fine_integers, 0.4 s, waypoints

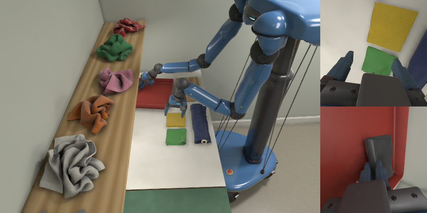R 729 -297 786, 74 -1 -67, 67 -1 74, 14. L 474 108 877, 24 0 -97, -97 0 -24, 90. Base. Camera 473 1094 1855, 6 -73 -68, -100 -1 -8
72861,-29715,78637,17433,17070,7579,1354,47407,10842,87707,-20946,20929,-2603,9037,0,0,0

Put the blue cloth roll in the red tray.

69826,-29659,79086,17428,17058,7586,1353,47386,10845,87721,-20944,20927,-2605,9037,-8,9,-2
